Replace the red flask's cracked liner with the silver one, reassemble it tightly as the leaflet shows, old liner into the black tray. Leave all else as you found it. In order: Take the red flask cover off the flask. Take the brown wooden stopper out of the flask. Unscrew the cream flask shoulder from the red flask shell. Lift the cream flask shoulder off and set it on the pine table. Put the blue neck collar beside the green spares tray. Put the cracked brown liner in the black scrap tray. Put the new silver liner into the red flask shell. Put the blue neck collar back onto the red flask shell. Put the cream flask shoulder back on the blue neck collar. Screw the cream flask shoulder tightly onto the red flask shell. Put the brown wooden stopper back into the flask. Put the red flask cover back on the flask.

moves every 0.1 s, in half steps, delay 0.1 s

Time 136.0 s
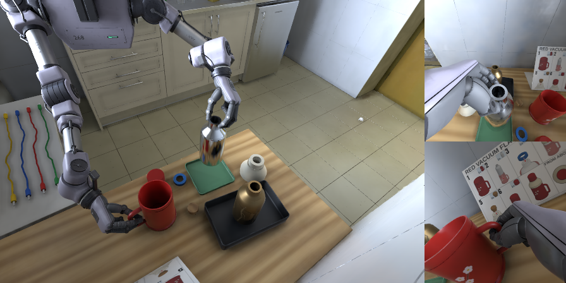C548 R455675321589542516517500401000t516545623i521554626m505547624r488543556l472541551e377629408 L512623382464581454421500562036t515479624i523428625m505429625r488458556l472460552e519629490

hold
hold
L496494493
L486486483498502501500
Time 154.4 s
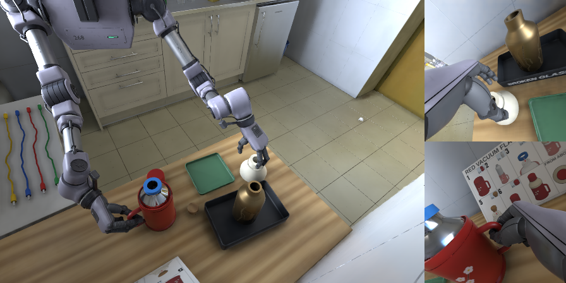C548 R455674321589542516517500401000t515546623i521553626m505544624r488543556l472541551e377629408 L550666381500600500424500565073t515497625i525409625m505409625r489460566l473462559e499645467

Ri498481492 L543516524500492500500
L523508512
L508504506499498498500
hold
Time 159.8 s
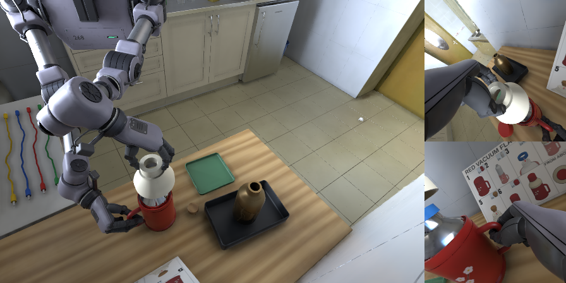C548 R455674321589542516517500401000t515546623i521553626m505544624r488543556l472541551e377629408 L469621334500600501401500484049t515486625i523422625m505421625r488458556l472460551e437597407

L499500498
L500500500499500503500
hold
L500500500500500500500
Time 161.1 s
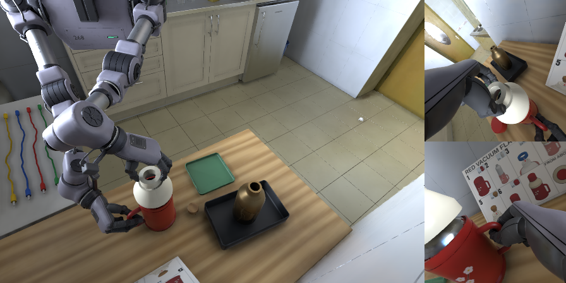C548 R455674321589542516517500401000t515546623i521553626m505543624r488543556l472541551e377629408 L468633333500600501402500478049t515486625i523422625m505421625r488458556l472460551e437599407

Ri498480491 L500518500
L500518500
L500518500
hold
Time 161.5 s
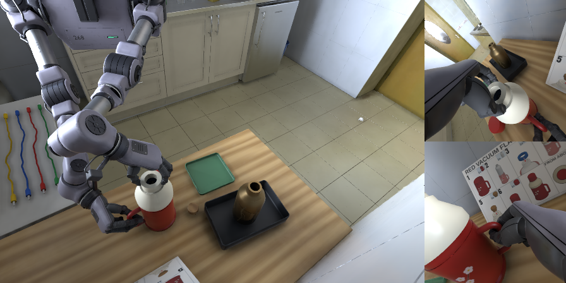C548 R455674321589542516517500401000t515546623i521553626m505543624r488543556l472541551e377629408 L468638333500600501403500477049t515486625i523422625m505421625r488458556l472460551e437600408

L500504500
L500502500
hold
L500502500500502500500
L500504500500516500500t504471494r500499500
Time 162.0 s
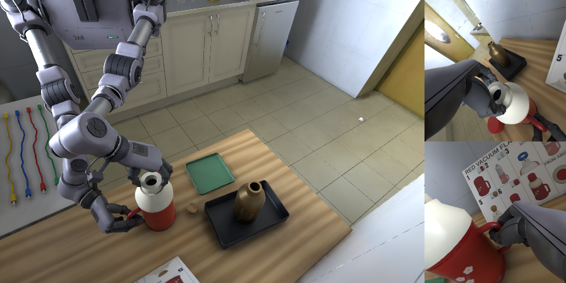C548 R455674321589542516517500401000t515546623i521553626m505543624r488543556l472541551e377629408 L468639333500600501403500477049t514486625i523422625m505421625r488458556l472460551e437601408

L500504500498534501500
L498504501498562501500t503472494i499514498m500515496
L498506501500586500500
Rt505524488 L498506501500600500500
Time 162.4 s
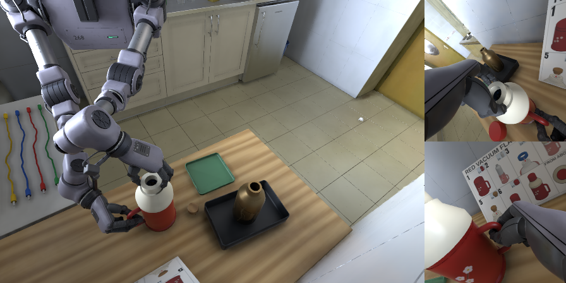C548 R455675321589542516517500401000t515546623i521553626m505543624r488543556l472541551e377629408 L468639333499600500401499512049t516486625i523422625m505422625r488457556l472460551e434618414

L498504501500604500500
L501504502499606498500
Rt504524488 L501504502499608498500t501473494m500514497
L500504500500610500500
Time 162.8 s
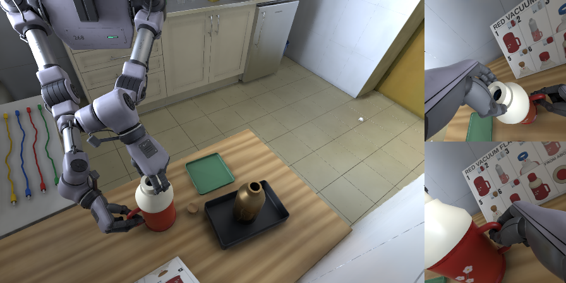C548 R455675321589542516517500401000t516546623i521553626m505543623r488543556l472541551e377629408 L468639333500600500430500571049t516486625i523422625m505422625r488457556l472460551e434628420

L502504499500606500500
L501504502498608501500
L501502502499610503500
L502502499501608502500t499472494
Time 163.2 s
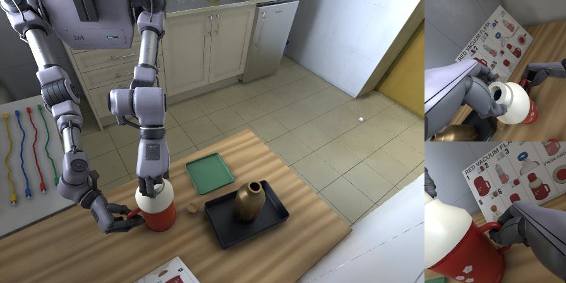C548 R455675321589542516517500401000t516546623i521553626m505543623r488543556l472541551e377629409 L468639333501600500513500599049t516486624i523422625m505422625r488457556l472460551e451631421

L502502499500610500500
L503502501501608502500
L503502501501604502500
L502502499499586503500
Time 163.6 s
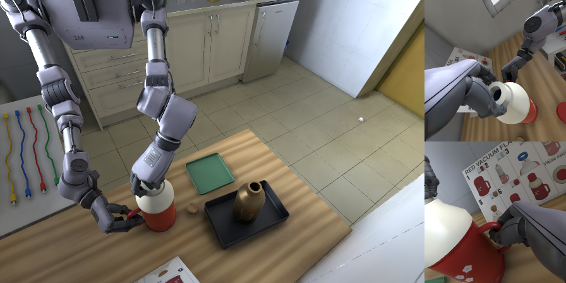C548 R455675321589542515517500401000t516546623i521553626m505543623r488543556l472541551e377629409 L468640333501600500580499559049t515486624i523422625m505422625r488457556l472460551e464615414

L500502500501560502500
L500502500500546500500
L500502500500536500500t500486498i500507499m500507498
L498502501500522500500t501500500i500501500m500501500e501402483
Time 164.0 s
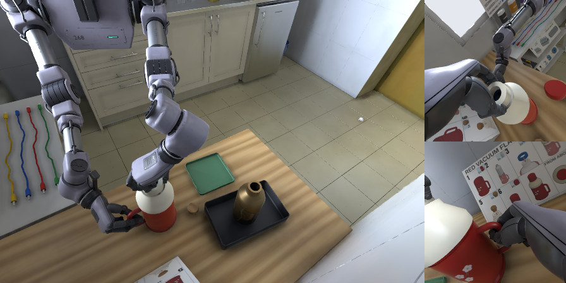C548 R456675321589542515517500401000t516546623i521553626m505543623r488543556l472541551e377629409 L469640333500600500598500519049t515486624i523422625m505422625r488457556l472460551e466594408

Re499498498 L499502503500510500500t500501500i500499500m500499500e499432492
Le501470496
L501500502t499500500i500499500m500499500
Li500499500m500499500
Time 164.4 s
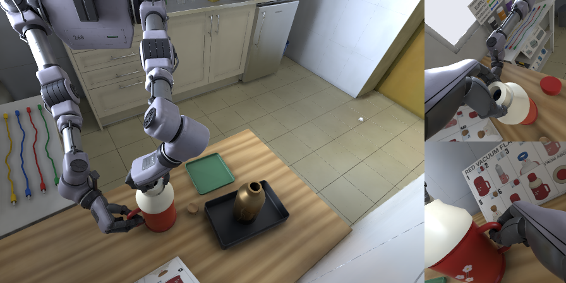C548 R456675321589542516517500401000t516546623i521553626m505543623r488543556l472541551e377629408 L468640333500600500599500513053t516489624i523421625m505420625r488457556l472460551e466585407

Lt500504500i500495500m500495500
Lt500507500i501492500m500491500r500502504l500501504
Lt500507500i501492500r500501505l501503505
Lt500504500r500501505l501502506
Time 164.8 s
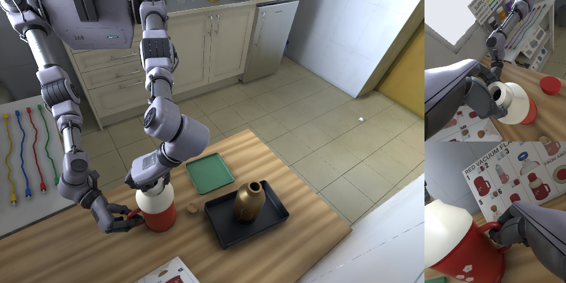C548 R456674321589542516517500401000t516546623i521553626m505543623r488543556l472541551e377629408 L468640333500600500599500513061t515492625i524416626m505416626r488457557l472460551e466585407

Lm500499500r500501505l500501505
L499500496500496500500r500501505l500500504e499528504
L501498496500486500500t500499500r500502504
L501500497500478500500
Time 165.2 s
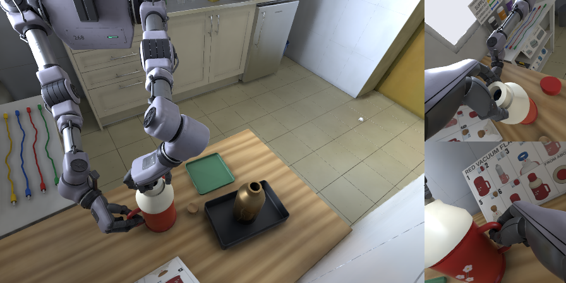C548 R456674321589542516517500401000t516546623i521553626m505543623r488543556l472541551e377629408 L469639333500600500599500514070t515496624i524412625m505411625r489459564l473462558e466587407

L500502500500468500500
L500500500500450500500
L500500500500438500500
L500502500501428502500
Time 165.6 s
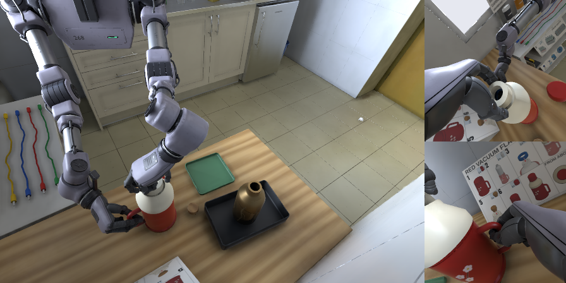C548 R456674321589542516517500401000t516546623i521553626m505543623r488543556l472541551e377629408 L469639332501600500592499538069t515495624i524411625m505411625r489460566l473462559e465608411

L500502500500412500500
L498502501500400500500
L496502501500396500500
L499500498500394500500
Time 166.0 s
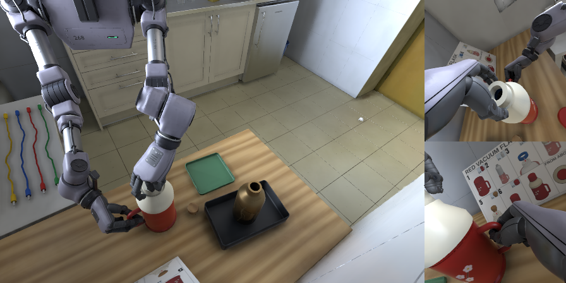C548 R455674321589542516517500401000t516546623i521553626m505543623r488543556l472541551e377629408 L469639333500600500551500586069t515495624i524411625m505411625r489460566l473462559e458627419

L499500498499390498500
L498500501499394498500
L497500499501392497500
L499500498501392497500
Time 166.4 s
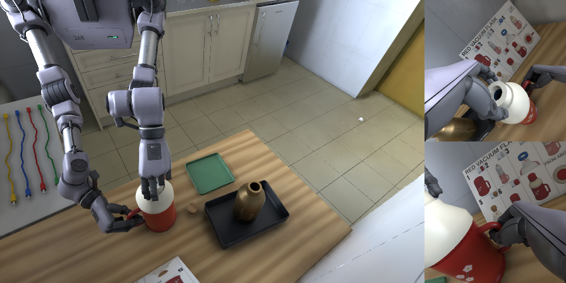C548 R455674321589542516517500401000t516546623i521553626m505543623r488543556l472541551e377629408 L469639333499600500473500596069t515495624i524411625m505411625r489460566l473462559e442632422

L499498498501392497500
L497500499501392497500
L497500497503392497500
L499498496503400497500t500498500i500502500m500502500
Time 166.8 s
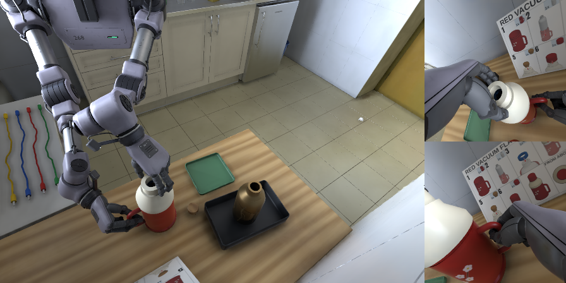C548 R455675321589542516517500401000t516546623i521553626m505543623r488543556l472541551e377629409 L469640333499600499411499546069t515495624i524411625m505411625r489460566l473462559e434624418

L499496498501414497500t500494500i499506500m500506500
L501498502500434500500t500491500i499509500m500509500
L501500502500466500500t500489500i499510500m500511500
Lt500496500i500502500m500502500
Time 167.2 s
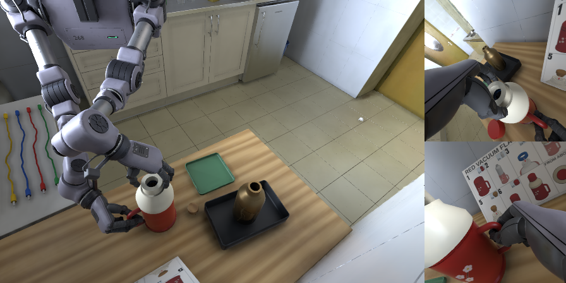C548 R455675321589542516517500401000t516546623i521553626m505543623r488543556l472541551e377629409 L468639332500600500401500484059t515490625i524417626m505416626r489460566l473462559e436604409

L500502500t500490499i500504500m500504499r500499498l500500498
L500504500500508500500t501480497i499508499m500508497r500500497
L500502500500534500500t502476496i499511499m500511497l500500497
L498502501500562500500t502474495i499514498m500514497r500500497
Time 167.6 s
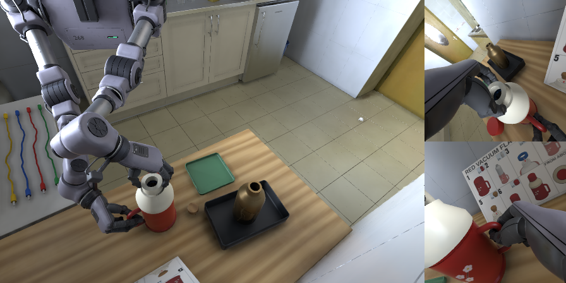C548 R455674321589542516517500401000t516546623i521553626m505543623r488543556l472541551e377629409 L469640332500600500402500482051t515486624i523420626m505420625r489460564l473462558e437603408

L500502500500586500500i499515498m500515497r500500497l500500498
L500502500500600500500l500500498
L501502502500608500500r500500497l500500498
L501502502500610500500t500474494l500499498
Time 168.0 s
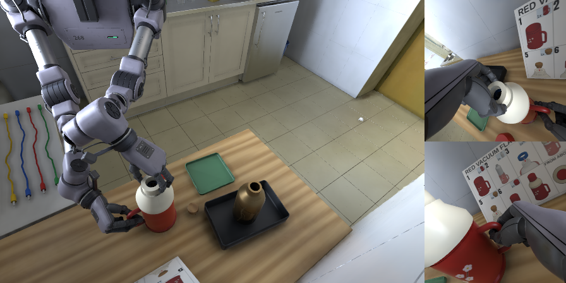C548 R455675321589542516517500401000t516546623i521553626m505543623r488543556l472541551e377629409 L469640332500600500408500539049t516485625i523421626m505421625r489460561l473462555e434622416

L501502502500608500500
L500502500498608501500r500499498l500499498
L500500500498608501500
L503500501500608500500
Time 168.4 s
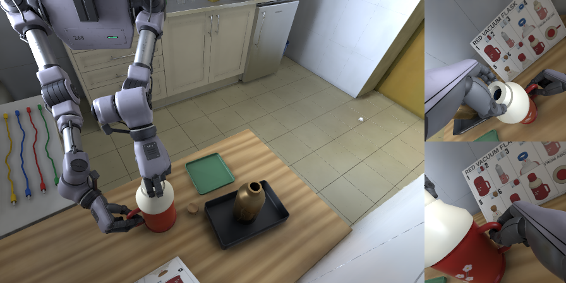C548 R455675321589542516517500401000t516546623i521553626m505543623r488543556l472541551e377629409 L468640332500600500475500597049t516485624i523421626m505421625r488459558l473461553e443632422

L502500499500608500500i499513498r500499499l500499499
L502500499501604502500
L502500499501588502500
L500500500499568503500t500482497i499509499m500509498
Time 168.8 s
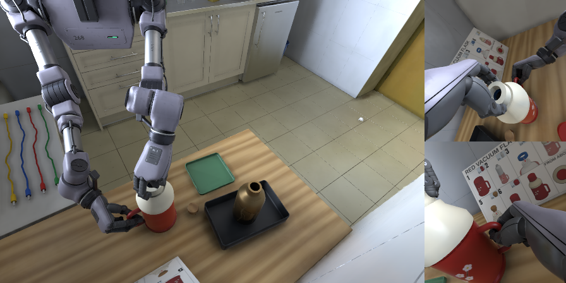C548 R455675321589542515517500401000t516546623i521553626m505543623r488543556l472541551e377629409 L469640333501600500542499591049t516485624i523421625m505421625r488458556l472461552e456628419

L500498500501538502500t500496500i500502500m500502500
L500498500501518502500t500501500i500499500m500499500
hold
Li500499500m500499500
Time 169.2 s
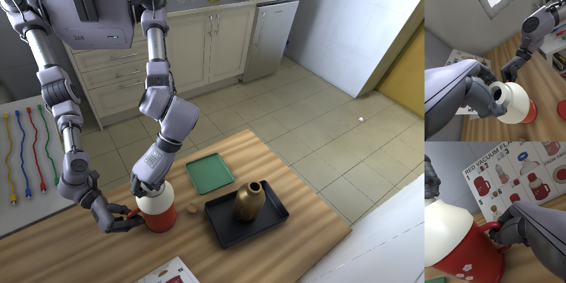C548 R455675321589542515517500401000t516546623i521553626m505543623r488543556l472541551e377629409 L469640332500600500570500571052t516487625i523420626m505420625r488458556l472460552e462622417

L500500500t499500500i500499500m500499500
Lt500503500i500496500m500496500
Lt499508500i501493500m500493500r500501504l500501503
Lt499509500i501493500m500492500r500501505l500501504
Lt499505500m500496500r500501505l500501505
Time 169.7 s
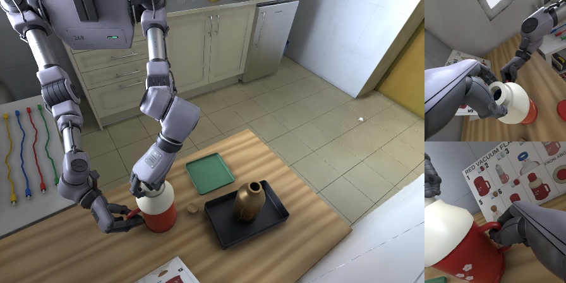C548 R455674321589542516517500401000t516546623i521553626m505543623r488543556l472541551e377629409 L469640333500600500570500571060t516490624i524416626m505415625r488458557l472461552e462622417

L500500500500498500500r500501506l500501505
L501500497500484500500
L501502497500464500500
L499502498500438500500l500500501
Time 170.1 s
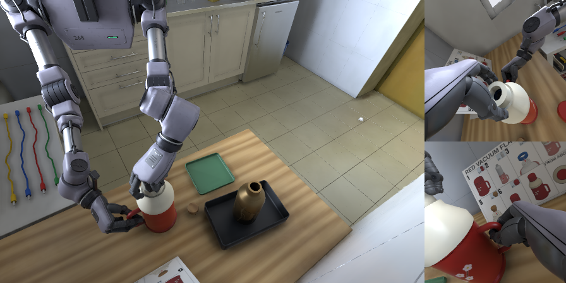C548 R456674321589542516517500401000t516546623i521553626m505543623r488543556l472541551e377629409 L469640332500600500567500575069t515496624i524412626m505411625r489460565l473462558e461623417

L498500501502416499500r500500501
L498500501500404500500
L499500498500404500500
L499500498499404498500
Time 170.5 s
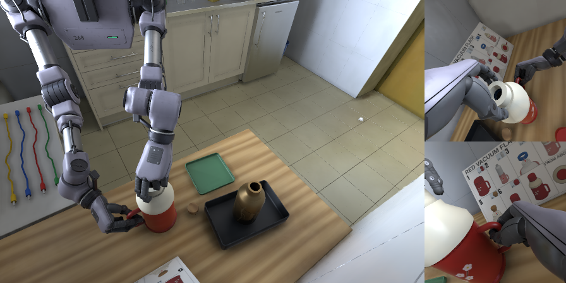C548 R455675321589542516517500401000t516546623i521553626m505543623r488543556l472541551e377629408 L469640332499600500515500599069t515496624i524412626m505411625r489460566l473462559e451631421

L497500499499402498500
L498500501501402497500
L500498500501404497500
L499498498501406497500
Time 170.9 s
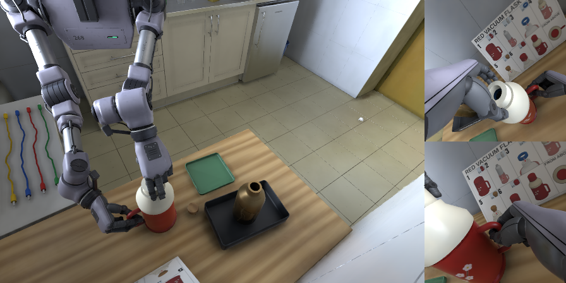C548 R455675321589542516517500401000t516546623i521553626m505543623r488543556l472541551e377629409 L469640332499600500445499583069t515496624i524412626m505411625r489460566l473462559e437630421

L497500499501402497500
L497500499499404498500
L499498498499408498500t500498500i500501500m500502500
Rt504523488 L499498498502422499500t500495500i500505500m500506500
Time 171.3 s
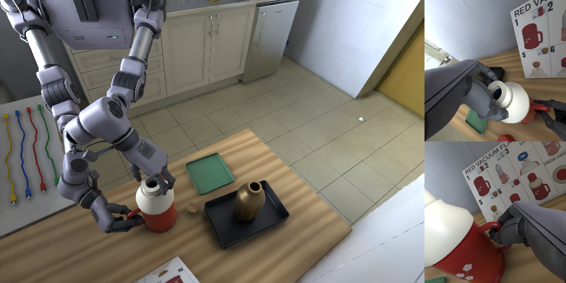C548 R455675321589542516517500401000t516546623i521553626m505543623r488543556l472541551e377629409 L469640332499600499403500526069t515496624i524412626m505411625r489460566l473462559e434619415

L502498499500442500500t500491500i499508500m500509500
L503500501500468500500t500489500i499510500m500510500
Lt500491500i500504500m500505500
Lt500502500i500505500m500501500
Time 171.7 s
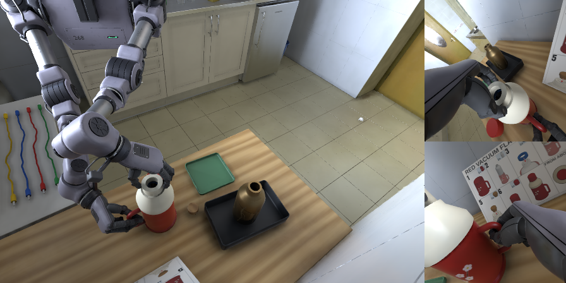C548 R456675321589542516517500401000t516546623i521553626m505543623r488543556l472541551e377629409 L469640332500600500402500482054t515488625i524419626m505420626r489460566l473462559e437603408

L500502500500508500500t500496500i500503500m500503499
L499502498500530500500t501485498i499508499m500508498r500500497l500500498
L497502499500558500500t501474495i499511498m500512497
L498502501500584500500t501473495i499512498m500512497r500500497l500500497
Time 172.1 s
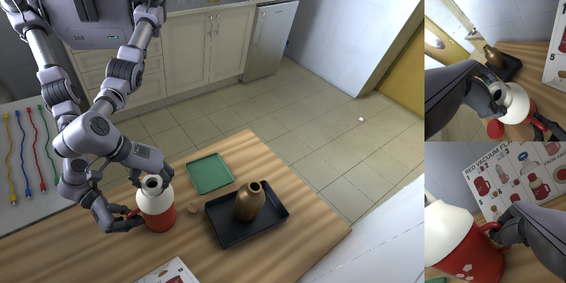C548 R456674321589542516517500401000t516546623i521553626m505543623r488543556l472541551e377629409 L469640332500600500400500491052t515488625i523421626m505421625r489460566l473462559e436607410

L499502503500600500500t501473495i499514498m500515497r500500497
L501502502500606500500i499515498r500500497l500500498
Rt503524488i499482492 L501502502500604500500l500500498
L501502502500606500500m500515496r500500497l500500498
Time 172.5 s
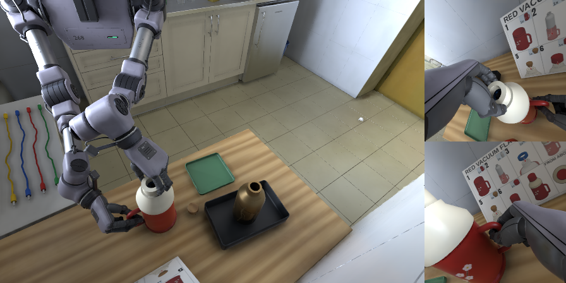C548 R455675321589542516517500401000t516546623i521553626m505543623r488543556l472541551e377629409 L469640332500600500418500557050t516486624i523422625m505421625r489460561l473462556e434625418

L501500502500608500500
L503500501501608502500r500499497l500499498
L502500499501608502500
L502500499501606502500
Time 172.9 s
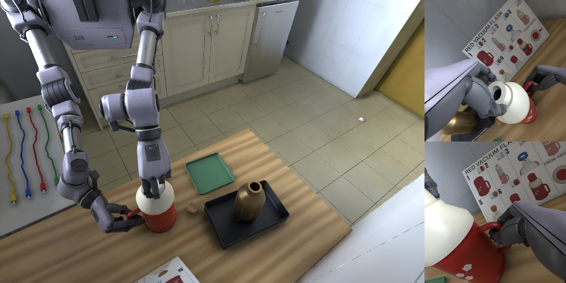C548 R455674321589542515517500401000t515546623i521553626m505543623r488543556l472541551e377629409 L469640332500600501493499600049t516486625i523422626m505422625r488459558l473462553e447631421

L501500502501604502500t500473494r500499499l500499498
L503498501499588503500
L502498499499568504500t500481497i499510499m500510498
L502498499501542502500t500494500i500503500m500503500l500500501
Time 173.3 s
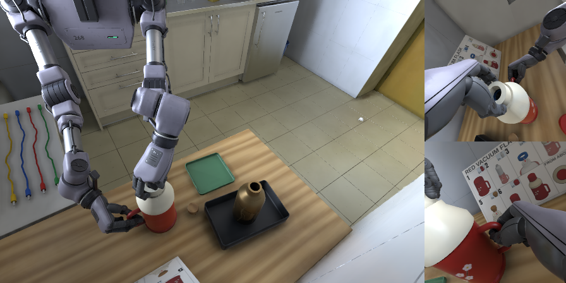C548 R455675321589542515517500401000t515546623i521553626m505543623r488543556l472541551e377629409 L469640332501600500560500580049t515486624i523422626m505422625r488458557l472460551e461624418

L500498500501518502500t501500500i500499500m500499500r500501501l500501502
L500498500501506502500t500501500
Li500499500
L500500500t500501500m500499500
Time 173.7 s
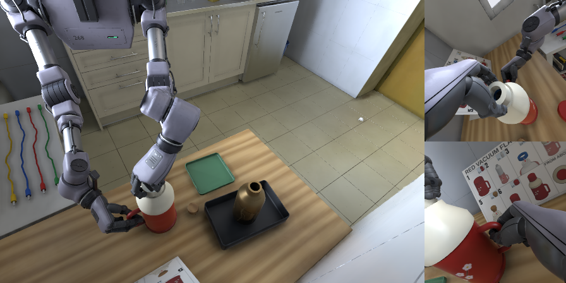C548 R455675321589542516517500401000t515546623i521553626m505543623r488543556l472541551e377629409 L469640332500600500570500572053t516488625i523420626m505420626r488459557l473461553e462622417

Lt500503500i500497500m500497500
Lt499507500i501493500m500493500r500500503l500500502
Lt499507500i501491500m500492500r500501505l500501504
Li501494500r500501506l500501505
L500500500500498500500t500501500r500500505l500501504
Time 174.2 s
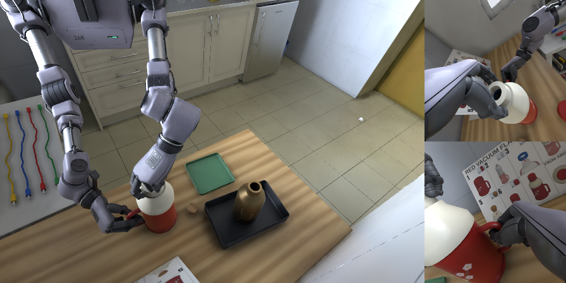C548 R455675321589542516517500401000t515546623i521553626m505543623r488543556l472541551e377629409 L469640332500600500570500572065t515494625i524413626m505414626r489460560l473462555e462622417

L501500497500484500500r500500504
L501500497502466499500
L499502498502440499500l500500501
L497500499500418500500
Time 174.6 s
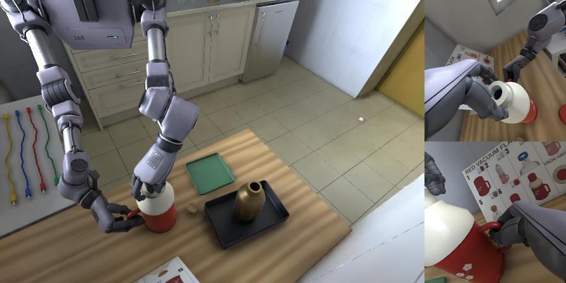C548 R456675321589542516517500401000t515546623i521553626m505543623r488543556l472541551e377629409 L469640332500600501560500580069t515495625i524411626m505411626r489460566l473463559e460624418

L498500501499406498500
L498500501499404498500
L497500499499404498500
L499500498502406499500
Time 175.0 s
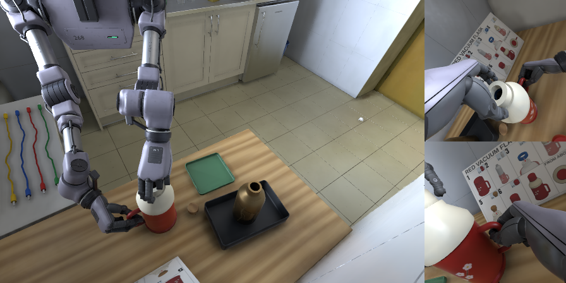C548 R455675321589542516517500401000t515546623i521553626m505543623r488543556l472541551e377629408 L469640332499600500498500600069t515495625i524411626m505411626r489460566l473463559e447631421

L499500498502404499500
L500500500501404497500
L498500501501406497500
L497500499501404497500
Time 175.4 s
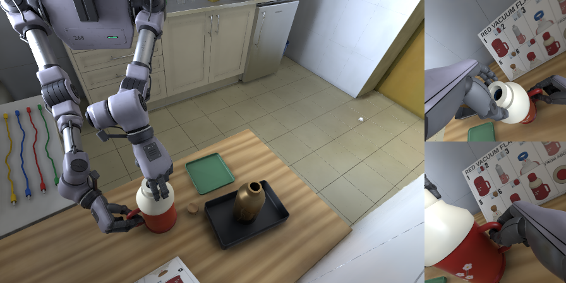C548 R455675321589542516517500401000t515546623i521553626m505543623r488543556l472541551e377629409 L469640332498600500433499575069t515495625i524411626m505411626r489460566l473463559e436629420

L497498499499404498500
L499498498499408498500m500502500
L500498500501420497500t500496500i500503500m500505500
L502498499502438499500t500492500i499507500m500508500
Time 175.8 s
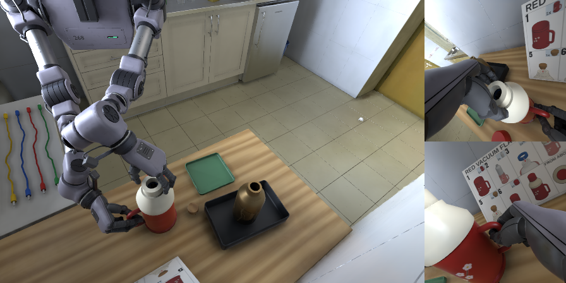C548 R455675321589542516517500401000t515546623i521553626m505543623r488543556l472541551e377629409 L469640332499600500400499505069t515495625i524411626m505412626r489460566l473463559e436610411

L502500499500466500500t500490500i499510500m500510500
L501500502500488500500t500490500i499510500m500505500
L498502501t500502500i500504500m500506500
L500504500500506500500t500501499m500501499
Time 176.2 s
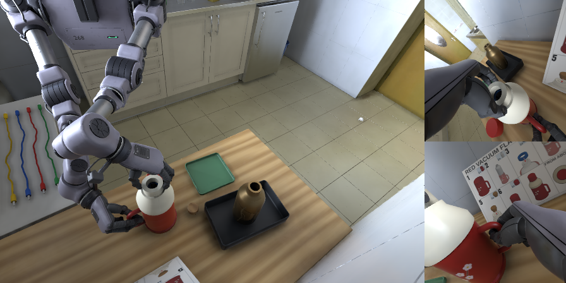C548 R455675321589542516517500401000t515546623i521553626m505543623r488543556l472541551e377629409 L469640332500600500402500482053t515488625i523420626m505420626r489460566l473463559e437603408

L499504498500528500500t500491499i500505499m500506498r500500499l500500499
L498502501500554500500t501479497i499510498m500509497r500500497l500500497
L498502501501580502500t501473495i499513497m500512497
Rm500491494 L498502501500598500500t501475496r500500497
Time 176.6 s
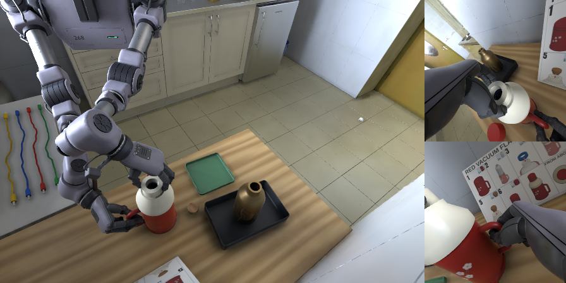C548 R455675321589542516517500401000t515546623i521553626m505543623r488543556l472541551e377629409 L469641332500600500400500503051t516487624i523421625m505422625r489460565l473462558e436612411

L501500502500602500500t500474495i499516497m500514497r500500497l500500498
L501500502500604500500i499516498l500500498
L501500502498606501500r500500497l500500498
L500500500498604501500m500513497r500499497l500500498
